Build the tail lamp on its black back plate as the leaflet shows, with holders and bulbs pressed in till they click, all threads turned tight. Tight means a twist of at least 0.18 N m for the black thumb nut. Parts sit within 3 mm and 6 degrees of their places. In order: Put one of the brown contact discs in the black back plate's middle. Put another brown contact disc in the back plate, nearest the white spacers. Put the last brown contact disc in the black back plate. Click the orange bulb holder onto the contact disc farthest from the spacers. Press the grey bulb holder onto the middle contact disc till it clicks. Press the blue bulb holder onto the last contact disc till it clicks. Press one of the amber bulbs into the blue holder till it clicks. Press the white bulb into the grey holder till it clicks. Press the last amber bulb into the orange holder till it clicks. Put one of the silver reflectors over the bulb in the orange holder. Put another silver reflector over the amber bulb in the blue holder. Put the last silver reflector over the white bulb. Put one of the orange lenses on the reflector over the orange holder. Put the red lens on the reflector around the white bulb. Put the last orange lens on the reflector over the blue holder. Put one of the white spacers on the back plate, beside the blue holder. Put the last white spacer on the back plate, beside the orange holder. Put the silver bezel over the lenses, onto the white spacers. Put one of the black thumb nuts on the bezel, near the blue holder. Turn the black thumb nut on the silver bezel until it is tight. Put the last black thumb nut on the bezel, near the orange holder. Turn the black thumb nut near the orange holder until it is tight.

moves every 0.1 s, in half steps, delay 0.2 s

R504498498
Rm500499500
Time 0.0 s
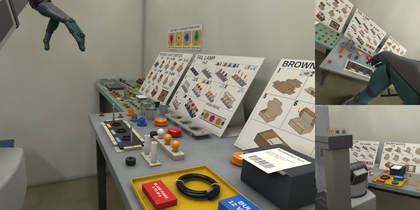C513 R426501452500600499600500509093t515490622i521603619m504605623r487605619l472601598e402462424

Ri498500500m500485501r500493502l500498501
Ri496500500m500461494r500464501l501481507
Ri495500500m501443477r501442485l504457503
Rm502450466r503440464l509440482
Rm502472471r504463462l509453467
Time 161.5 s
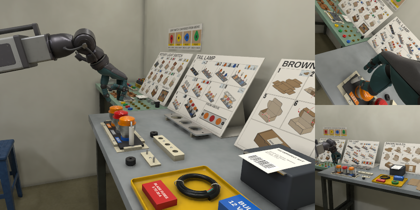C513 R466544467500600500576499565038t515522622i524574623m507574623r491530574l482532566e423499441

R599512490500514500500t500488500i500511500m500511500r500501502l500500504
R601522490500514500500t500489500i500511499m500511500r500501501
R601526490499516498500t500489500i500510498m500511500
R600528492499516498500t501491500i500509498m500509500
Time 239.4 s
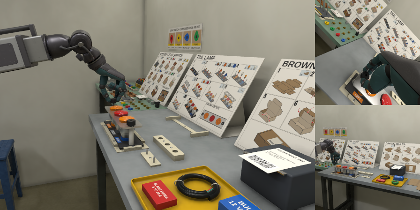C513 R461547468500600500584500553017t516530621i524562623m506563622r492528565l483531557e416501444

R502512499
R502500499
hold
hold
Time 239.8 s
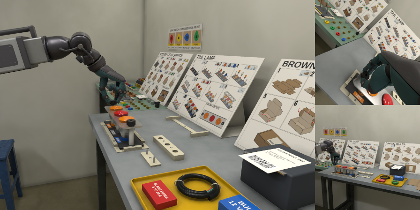C513 R462548468500600500584500553017t516530621i524562623m506563622r492528565l483531557e416502444

hold
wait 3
R501500497
R501502497
R501506497
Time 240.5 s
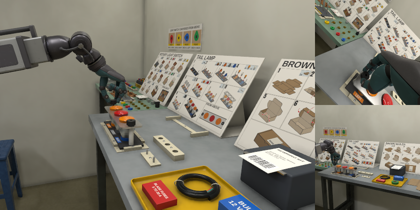C513 R461547468500600500584500553017t516530621i524562623m506563622r492528565l483531557e416502444

R502508499
R502506499
R501504497
hold
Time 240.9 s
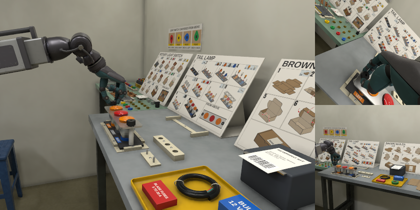C513 R462549468500600500584500553017t516530621i524562623m506563622r492528565l483531557e416503444

hold
R502502499501540502500
R502502499501580502500
R500502500500592500500
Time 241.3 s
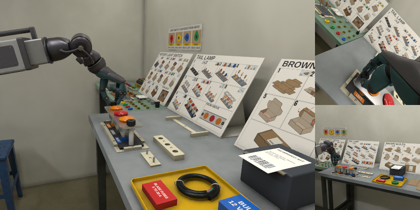C513 R462549468499600500590501543017t515530621i524563623m506563622r492528565l483531557e415503446

R500502500500592500500
R502502499500594500500
R502502499500594500500
R502502499498594501500t503512497m499493498r500501498
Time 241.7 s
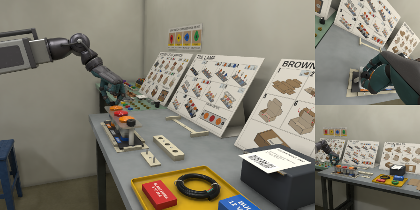C513 R462549468500600501597501474017t515531621i524563623m507563622r492528565l483531557e412503460

R503502501499594503500
R503502501499594503500
R502504499499594503500
R502504499499594503500
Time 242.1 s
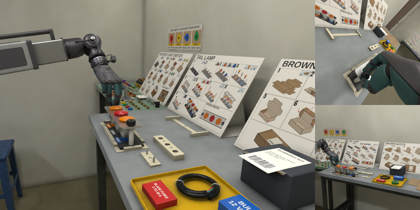C513 R462549468500600501557501418017t515530622i524563623m506563623r492529565l483531557e421502476

R504504498499588503500
R504502500499554503500
R503502501501518502500
R502504499501504502500
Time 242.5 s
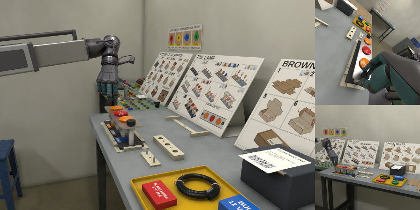C513 R462549468500600500502500400017t516530622i524563623m506563623r492529565l483531557e436502483

hold
Rt501509497i499494499m500495498
R501502497500494500500t500503499i500498499m500498499r500500499
R501500497500482500500t500499500i500501500m500501500r499500500
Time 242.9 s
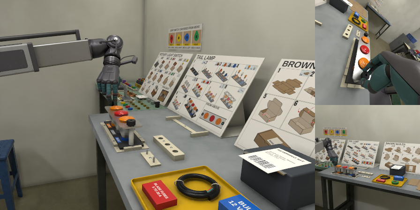C513 R462549468500600500500500400017t516530622i524563623m506563623r492529565l483531557e437502483

R500498500500448500500i500501500r499500500
R500496500500412500500i500502500m500501500r500500499
R499496498500396500500t500499500m500501500r500500499
R501494497499394498500t500497500i500504500m500503500
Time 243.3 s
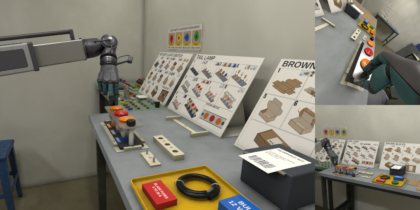C513 R462549468499600500537501407020t516529622i525565623m505564623r492529565l483531557e427502480

R501494497501394497500t500496500i500506500m500504500
R499494498501394497500t500497500i500504499r500500502l500500502
R500494496501394497500t499499500i500501499r500500503
R502496495501394497500i499499499m501501500r499502509l499501506
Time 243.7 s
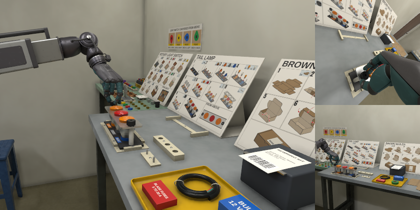C513 R461548468499600499593501462028t516526622i525570624m505568623r492529566l483531557e413502464

R503498496502396499500l500500508
R503500496502396499500r499502508l500501509
R503502496504394498500l500501507
R503504496504394498500l500501503
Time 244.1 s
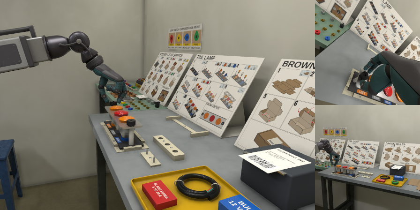C513 R461548468499600498592502540028t515526622i524569623m506569623r491531575l483531566e414502447

R505504497502394499500l500501502
R505502497501402502500l500501502
R504500498503438501500
hold
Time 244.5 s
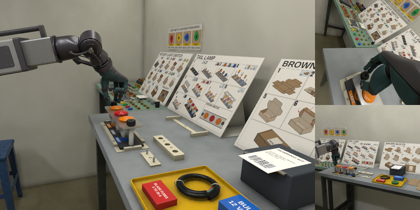C513 R462548468500600499537501593028t515526622i524569623m506569623r491531578l482532569e430502437

R501500497501496502500
hold
hold
Rt500502500m500498500
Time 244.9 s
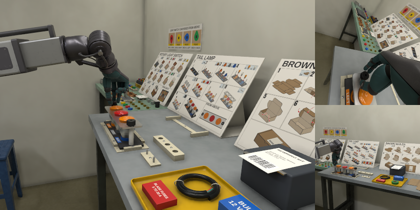C513 R462548468500600500527500596028t515526622i524569623m506569623r491531578l482532570e433502436

Rt500505500i500497500m500495500
Rm500495500
Rt500504500i500497500m500495500
Rt500504500i500497500m500499500
Rt500499500i500497500
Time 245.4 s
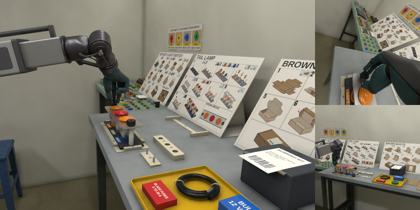C513 R462548468500600500527500596020t515530622i524566623m506565623r491531578l482532570e433502436

Ri500496500m500500499
Rt500504499i499500500m500496499
Rt501510497i499498499m500494498r500499497l500500499
Rt501513496i499496499m499492498r500499496l501499496
R502500499500508500500i500495499
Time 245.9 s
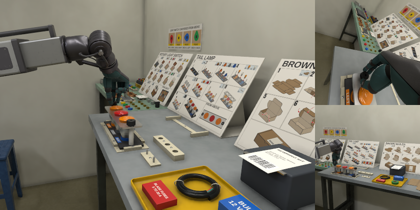C513 R462548468500600500527500596020t515530622i523565623m507565623r491531578l482532570e433502436

R500500500500546500500r500499496l502499496
R499500498501586502500r500499496l501500496
R499500498501604502500t501512496i499495499r500499496l501500496
R500500500500608500500t502513496m500493497r500499496l501500496
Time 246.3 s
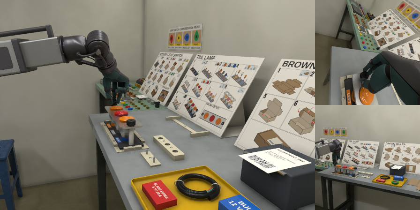C513 R462548468499600500550500587017t515531622i524564623m506563623r491530574l483531564e425502438

R500500500499606498500r500499496l501500496
R500500500499606498500r500499496l500500497
R501500502499608498500i499494498r500499496l500500497
R503500501500608500500r500500496
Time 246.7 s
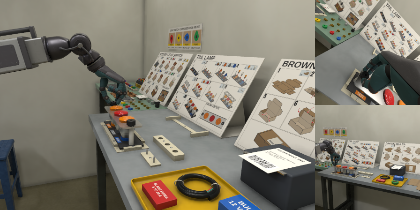C513 R461548468499600500597501524017t514532622i524564623m506563623r491529569l484531559e412502452

R503500501500608500500
R503500501498608501500
R502500499498608501500t503512496r500500497
R504502498498608501500
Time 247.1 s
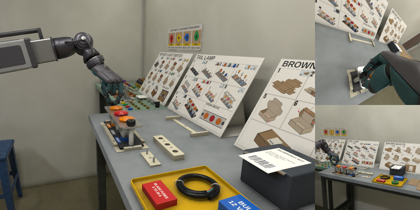C513 R461548468500600501584501446016t514532622i524564622m506563623r492528566l483531556e416502470

R504500498499608503500
R504500498499602503500
R504500498499562503500
R504500498499522503500
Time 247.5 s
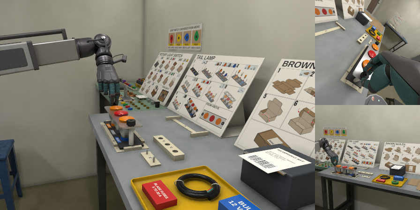C513 R461548468501600501518501402017t515532622i524564622m506563623r492528565l483531556e433501483

hold
hold
hold
hold
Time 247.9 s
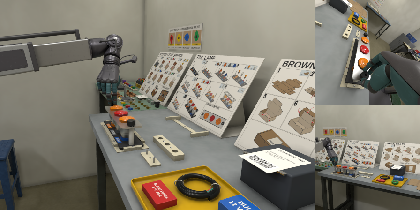C513 R462548468500600500500500400017t515532622i524564622m506563623r492528565l483531556e436501483

R501500497
hold
R503500496
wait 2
R501498497500494500500t502510497i499496499m500495498
R501496497500482500500t501503499i500499500m500498499r500500499
R501494497500448500500t500499500i500501500m500501500r500500501l500500501
R501494497500412500500r499500500l500500499
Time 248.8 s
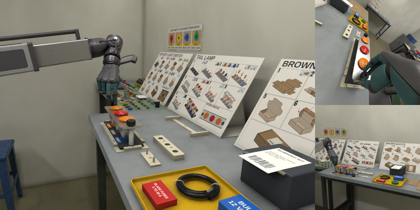C513 R462548468500600500504500400017t515531622i524564622m506563623r492528565l483531556e435501483

R499494498499398498500t499500500i500501500m500501500r500500499l500500499
R499494498501394497500t499500500i500501500m500501500r500500499l501500500
R501496497501394497500t499498500i500503500m500503500l500500501
R501498497501394497500t500496500i500504500m500505500r500500503l500500505
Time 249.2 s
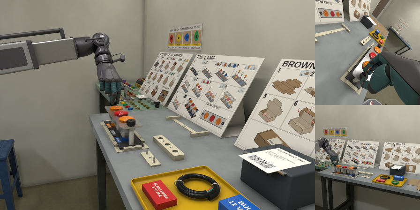C513 R462547468499600500563500422020t515529622i524565622m505564623r492528565l483531555e418501473

R501500497501394497500
R501500497502396499500m501502500r500502507l499500507
R501500497502396499500i500500501r500501506l499501510
R503502496502394499500r500501505
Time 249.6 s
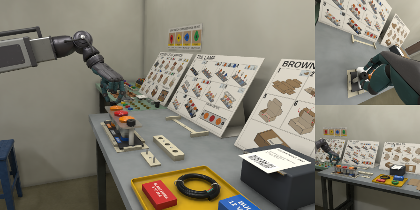C513 R461547468499600499600501492028t515526622i524569622m506569623r492528568l483531559e412501455

R503504496502394499500r500501503l500501504
R503504496504394498500r500501503l500501502
R504502498503394501500l500501502
R504502498503402501500i500501500r500501502
